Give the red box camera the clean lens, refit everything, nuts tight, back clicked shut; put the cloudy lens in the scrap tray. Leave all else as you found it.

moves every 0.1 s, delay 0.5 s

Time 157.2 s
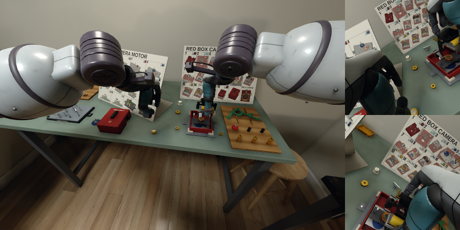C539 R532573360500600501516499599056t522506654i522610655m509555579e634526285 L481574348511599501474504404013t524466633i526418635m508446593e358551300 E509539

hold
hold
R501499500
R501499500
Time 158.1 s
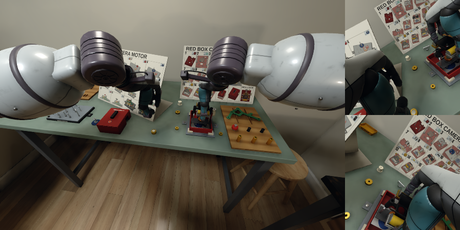C539 R530578360500600501515499599056t522506654i522610655m509555579e633528286 L481574348511599501474504404013t524466633i526418635m508446593e358551300 E509539

R500505500
R500505500
R500506500
R500506500
R500506500
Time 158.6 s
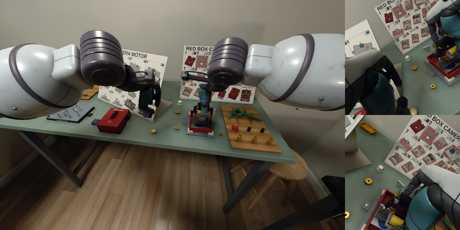C539 R531579360500600501515499599056t522506654i522610655m509555579e633528286 L481573348511599501474504404013t524466633i526418635m508446593e358550300 E509539

R500505500
R500505500
R500506500
R500506500
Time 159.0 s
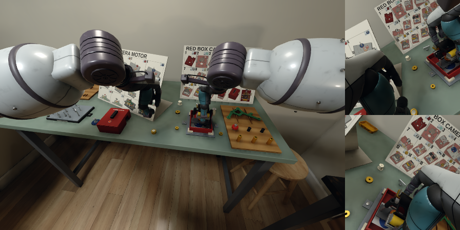C539 R531581360500600501515499599056t522506654i522610655m509555579e633529286 L481573348511599501474504404013t524466633i526418635m508446593e358550300 E509539

R500506500
R500506500
R501506500
R501505500
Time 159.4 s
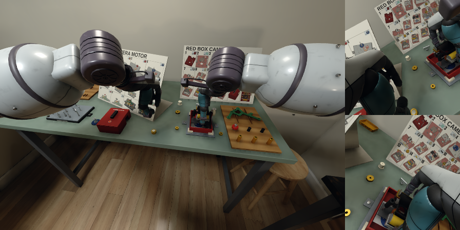C539 R531583360500600501515499599056t522506654i522610655m509555579e633530286 L481573348511599501474504404013t524466633i526418635m508446593e358550300 E509539

R500505500
R500506500
R500506500e500500500
R500505500e500499500
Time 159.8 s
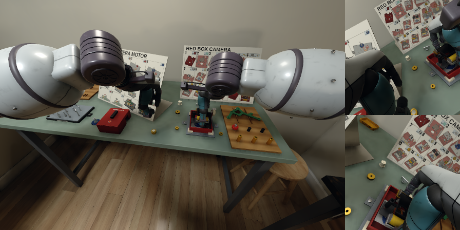C539 R531586360500600501515499599056t522506654i522610655m509555579e633532286 L481573348511599501474504404013t524466633i526418635m508446593e358550300 E509539

R500504500
hold
hold
R500502500t501514500i501487500
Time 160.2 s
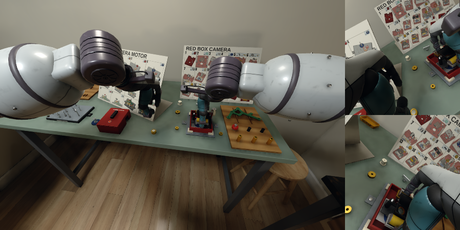C539 R531589360500600501515499599056t522506654i522610655m509555579e633534286 L481573348511599501474504404013t524466633i526418635m508446593e358550300 E509539

Rt500506500i500494500
R500501500t500499500i500501500
R500500500
Rt500499500
R500499500i500500501
Rt500498500i500502500
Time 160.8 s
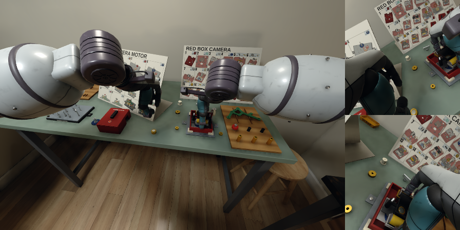C539 R531590360500600501515499599057t522505654i522611655m509555579e633533286 L481573348511599501474504404013t524466633i526418635m508446593e358550300 E509539

R500497500t500494500i500505500m500500502
R500488500t500493500i500506499m500499507
R500478500t500495500m500500507
R502472499m500500507e502485497
R506472497m500500507e506484493 L501501500
R518477493500498501500m500500506e517489481 L508506502501499501500
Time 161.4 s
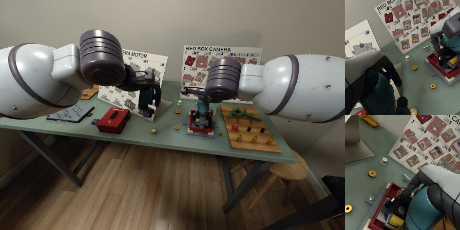C539 R531589360500600501515499599061t522503654i521613656m509555579e633533286 L481573348511599501474504404013t524466633i526418635m508446593e358550300 E509539

R532486488500497502500m499500505 L517513505501497503500
R544492485501497503500 L528520508501494505500
R549496483501496503500e537505449 L535527509501492506500
R549497482501496504500e536505444 L533534508501493506500
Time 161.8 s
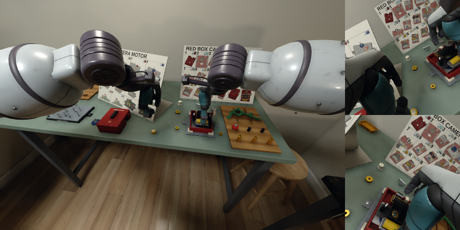C539 R531580359500600501515499599070t521497654i521619655m509555587e634530286 L481573348511599501474504404013t524466633i526418635m508446593e358551300 E509539

R548497482501497504500e532506443 L526538505501496504500
R546497482501497503500 L517533503501498502500
R543496483500496503500 L509523502
R535498487500497503500 L504513500
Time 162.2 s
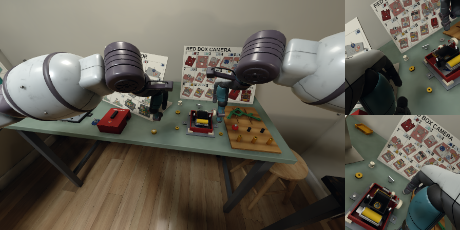C539 R546574354497600503511498599070t521497654i521619655m508555593e644528273 L490580351506600503479504402014t524466633i526418635m508446593e366553307 E509539

R525499491 L502504500
R512500496500499501500
R503500499
hold
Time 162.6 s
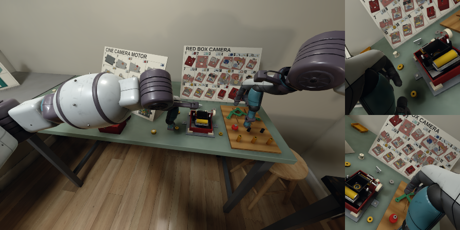C539 R566573346492600504506496600070t521497654i521619655m508555593e659531249 L499595353501600504485504401014t524466633i526418635m508446593e380561316 E509539

hold
Ri500501500
Rt500499500i500502500
Rt500496500i500505500
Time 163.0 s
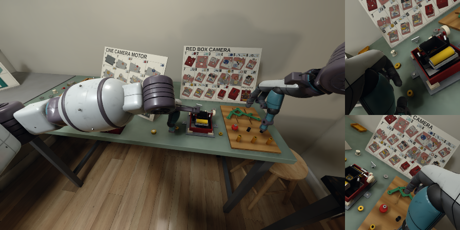C539 R575572343490599504503496600070t521497654i521619655m508555593e664533235 L500597353501600504485504401014t524466633i526418635m508446593e381563317 E509539

Rt500492499i500508499
Rt500491498i500508498
hold
hold
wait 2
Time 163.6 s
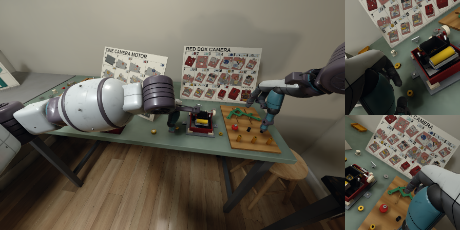C539 R575572343490599504503496600073t521495654i521622655m508555593e664533235 L500597353501600504485504401014t524466633i526418635m508446593e381563316 E509539

hold
Rt500507502i500498501 L504507503e503500502
Rt500511501i500495501 L508513506
R500501501t500513501i500492501 L507514506
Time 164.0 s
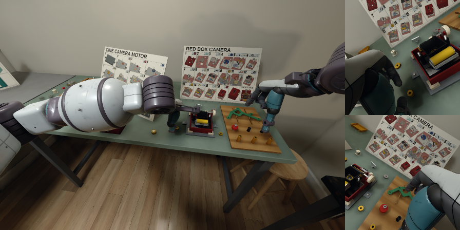C539 R575572343490599504503496600084t521486652i521628653m508555593e664533235 L500597353501600504485504401014t524466633i526418635m508446593e381563316 E509539

Rt500512500i500491500 L504511504
R500501500t500511500i500490500 L501509502
Rt500511500i500490500 L500508500
Rt500510498i500489500
Rt501510492i500489496
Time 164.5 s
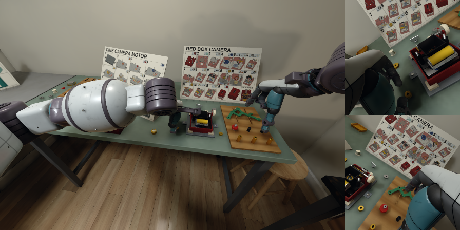C539 R575572343490599504503496600078t521492653i521625654m508555593e664533235 L502600354501600504485504401014t524466633i526418635m508446593e383563317 E509539

Rt502511484i501489491
Rt502510482i502490486
Rt502507488i503491485 Lt500499500
Rt501507494i503491489 Lt500496500i500504500
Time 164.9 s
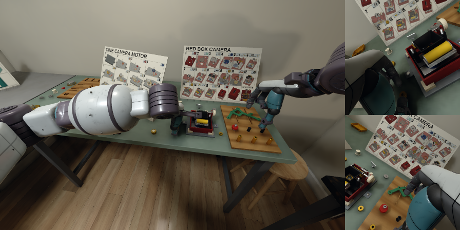C539 R575572343490599504503496600057t521507653i521613654m508555593e664533235 L503604355501600504485504401014t524466633i526418635m508446593e384566317 E509539

Rt500507499i502491495
Rt500506499i501491499 Lt500496500i500504500
Rt500507500i500495500 Li500504500
Rt500498501i500499500 Li500504500
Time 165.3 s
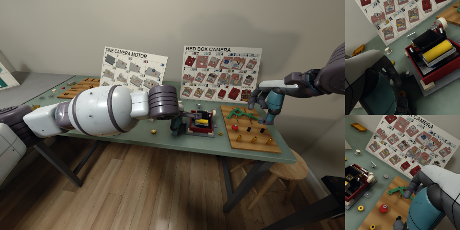C539 R575572343490599504503496600034t523521639i523597646m508555593e664533235 L503604355501600504485504401014t524466633i526418635m508446593e384566317 E509539

Rt500499499i500495498m501500498 Lt500499500i501504500
Rt500498500i500498500m501500500 Lt500498500i501505500
Rt500504499 Lt500497500i501505500
Rm500500501 Lt500496500i500504500
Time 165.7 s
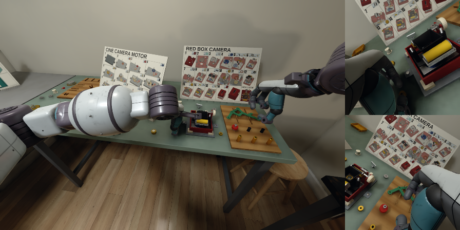C539 R575572343490599504503496600021t524529634i526586635m508555593e664533235 L503604355501600504485504401008t524462633i526421635m508446593e384566317 E509539

Rt500502499i500498499 Lt500496500i500505500
Rt500499500i500501500 Lt500500499i500501500
Rt500501500 L500501500t500498498i500503498m500500497
Lm500501496
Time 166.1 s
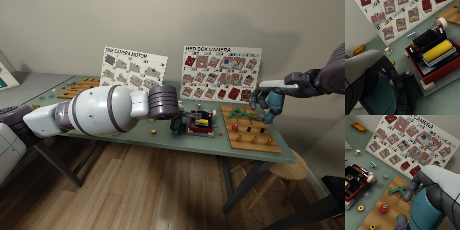C539 R575572343490599504503496600018t524530633i526581634m509555592e664533235 L503604355501600504485504401004t524460633i527426635m508446593e384566317 E509539

Lt501496499i501504498
Lm500500496
Lm500500496
Lm500500496
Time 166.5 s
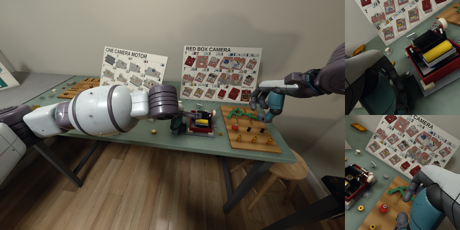C539 R575572343490599504503496600015t524533633i526581635m509555593e664533235 L503604355501600504485504401001t524458634i527429636m508446593e384566317 E509539

Lm500500496
hold
L501494500m500499497
R500501500 L501485500
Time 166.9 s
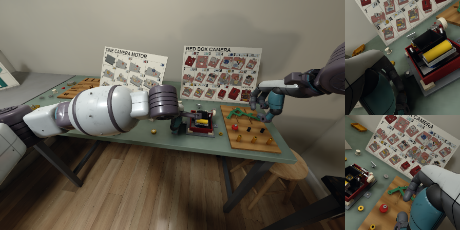C539 R575572343490599504503496600014t524534633i526583635m509555593e664533235 L503604355501600504485504401000t524458633i527429635m508447589e384566317 E509539

L500474500e502485505
L500466500m500499499e502480506
L503460501e506480508
R500501500 L508457502e512480511
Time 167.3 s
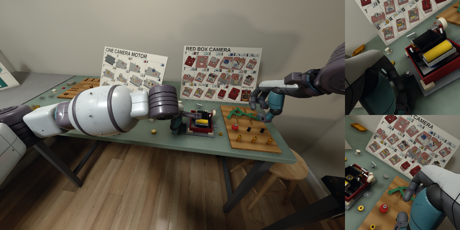C539 R575572343490599504503496600014t524534633i526583635m509555593e664533235 L503604355501600504485504401000t524458633i527429635m508446584e384566317 E509539

L520469506e524484516
L533487510e536491519
R501501500 L534499510
L526501507
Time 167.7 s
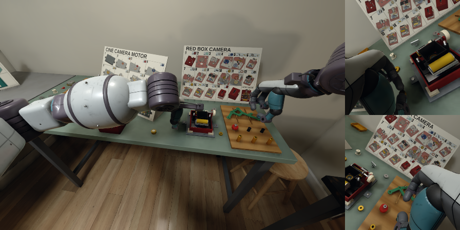C539 R575573343490599504503496600014t524534633i526583635m509555593e664533235 L503594355501600504485504401001t524458633i527429635m508445582e384561319 E509539

L513502503
hold
R499500500
hold
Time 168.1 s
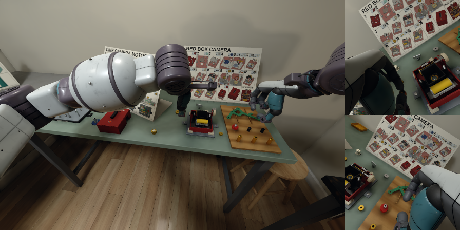C539 R575573343490599504503496600014t524534633i526583635m509555593e664533235 L511581358501600504485504401001t524458633i527429635m508445581e394554325 E509539

L501501501
L504503502
L508506504
L508507504
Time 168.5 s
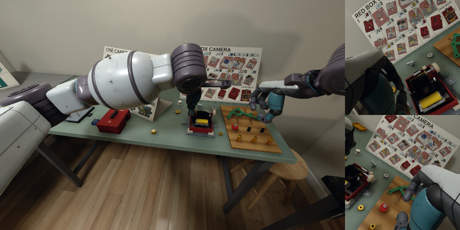C539 R576573343490599504503496600014t524534633i526583635m509555593e664533235 L518581360500600504485504401001t524458633i527429635m508445581e401555328 E509539

L506507503
L502505501
L500504500
L500504500
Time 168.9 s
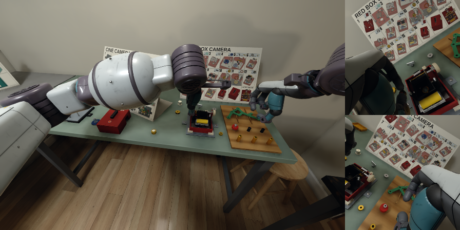C539 R575573343490599504503496600014t524534633i526583635m509555593e664533235 L519582360501600504485504401001t524458633i527429635m508445581e402555328 E509539

L500505500
L500504500
L500504500
hold
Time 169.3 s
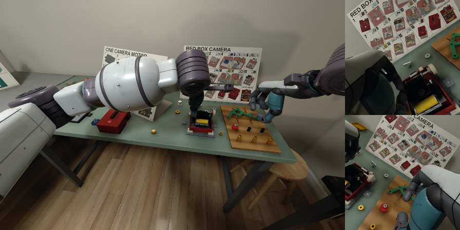C539 R575573343490599504503496600014t524534633i526583635m509555593e664533235 L521585361500600504485504401001t524458633i527429635m508445581e404557329 E509539

hold
hold
hold
Lt500498499i500503499
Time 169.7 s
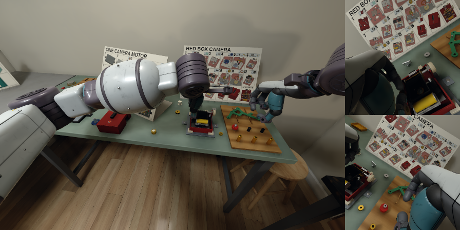C539 R575573343490599504503496600014t524534633i526583635m509555593e664533235 L521587361501600504485504401001t524458633i527429635m508445581e404558328 E509539

Lt500499500i500501500
Lt500501500i500499500
hold
Lt500502500i500498500
L500501500t500502500i500498500
Lt500505500i499496500
Lt500506500i499492500m500501505
Lt500504500m500500507
Lt500501500m500501509
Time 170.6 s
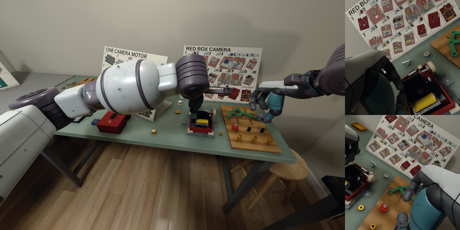C539 R575573343490599504503496600014t524534633i526583635m509555593e664533235 L521587361501600504485504401002t524459633i527428635m508445581e404558328 E509539

L500496500m500500507
L499487500e499491501
L493479499e494487500
L481476495500501499500m500500501e481488495
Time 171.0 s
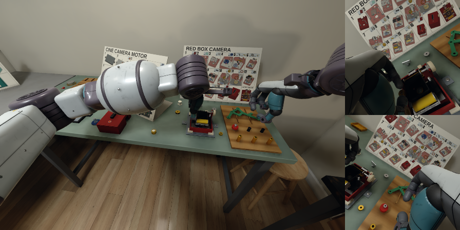C539 R575573343490599504503496600014t524534633i526583635m509555593e664533235 L521588361501600504485504401010t524464633i526422636m508445584e404558328 E509539

R497501500500501499500 L469480491499502498500e468492488
R490504499500502498500 L460486488499503497500e457496481
R481508499500503497500e494496519 L456492486499504497500e450499475
R474513499499505496500 L454495485499504497500e447500470
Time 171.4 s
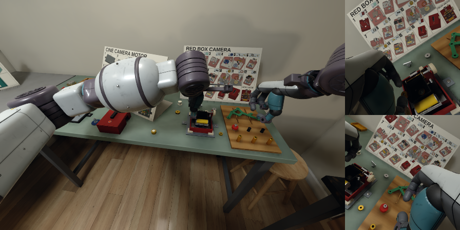C539 R575573343490599504503496600014t524534633i526583635m509555593e664534235 L521584361501600504485504401011t524464633i526419636m508446592e404557328 E509539

R469515499500506495500 L455495486499504497500e447499466
R466521499500506494500 L457495487499504497500e450498464
R469526500499505495500 L462496488498504497500
R477532501499503497500 L471497491498503498500
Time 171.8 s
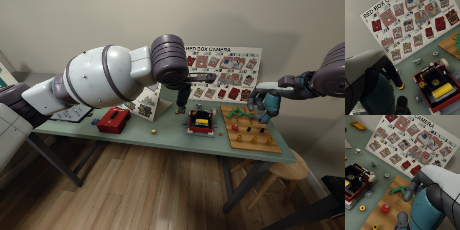C539 R573574343491600504505496600014t524534633i526583635m509555593e663533237 L507576357504600504481504402011t524464633i526419636m508446592e391553324 E509539

R487531502 L483498494499502499500
R494525502 L494499497
R496517501
L500500501
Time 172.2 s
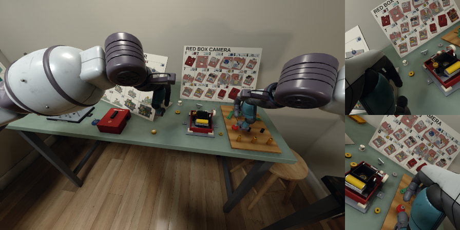C539 R560582343499600505513496599014t524534633i526583635m509555593e658533251 L488574351509600503476505403011t524464633i526419636m508446593e369553309 E509539

L499500501
hold
hold
Lt500500501i499499501
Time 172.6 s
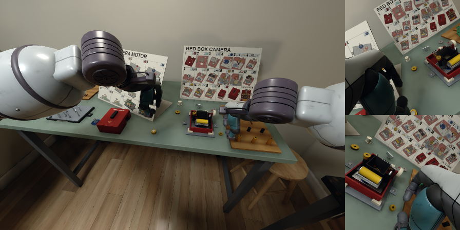C539 R554594343500600504515496599014t524534633i526583635m509555593e653538260 L482573348511599502473504404011t524464633i526419636m508446593e359552301 E509539

Lt501505507i498491510
Lt500521518i496474518
Lt499537519i496464516
Lt500538512i498463506
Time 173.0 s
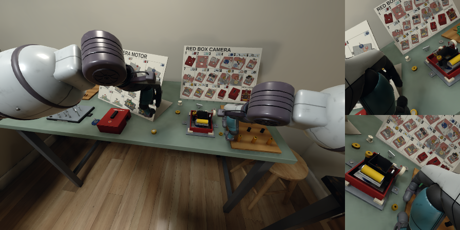C539 R554595343500600504515496599014t524534633i526583635m509555593e653539261 L482573348511599501473504404011t524464633i526419636m508446593e359552301 E509539

Lt499529502i500479500
Lt498514499i500489499
Lt497507498i500496499
Lt498503499
R500502501 Lt499495501i500502501
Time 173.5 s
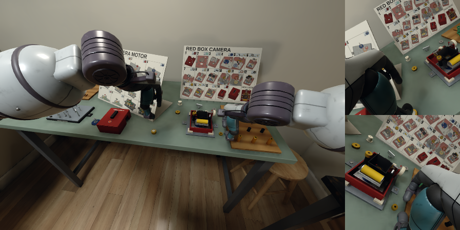C539 R554595343500600504515496599014t524534633i526583635m509555593e653539261 L482573348511599501473504404043t524484650i522394653m508446593e359552301 E509539

R498508506e497501505 Lt500490502i500502501
R495513510e494501510 L500501500t500488501i500505500
R495513509e494505509 Lt500489501i500509501
R497511505e498506504 Lt500493500i500509500
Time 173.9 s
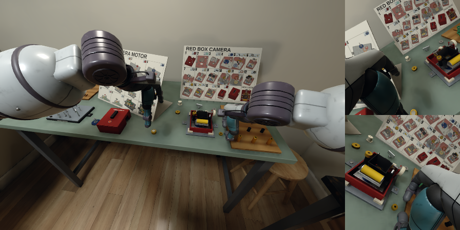C539 R554595343500600504515496599014t524534633i526583635m509555593e653539261 L482573348511599501473504404084t522513652i521371653m508446593e359552301 E509539

R499509502 L500500500i500506499
R500508500 Lt500499498i500503498
L500500500t500496499i500504498
Lt500492500i500506500
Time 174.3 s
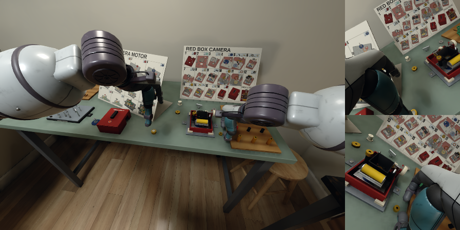C539 R553598345500600504515496599014t524534633i526583635m509555593e651540263 L482573348510599501473504404074t521506653i522377655m508446593e359552301 E509539

Lt500490500i500509500
Lt500489500i500510500
Rt500501500i500499500 Lt500490500i500511500
Rt500504500i501495500 Lt500490500i500511500
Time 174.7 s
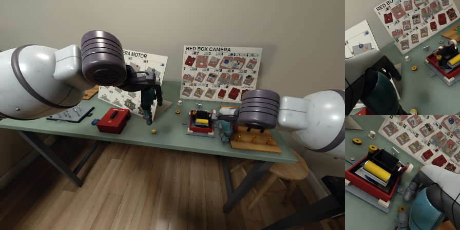C539 R552602347500600504515496599014t524534633i526583635m509555593e651542264 L482573348511599501473504404060t522498654i522388655m508446593e359552301 E509539

Lt499491500i500511500
Rt500504500i501495500 Lt500491500i501511500
Ri500495500 Lt500491500i501511500
Ri500495500 Lt500490500i500505500
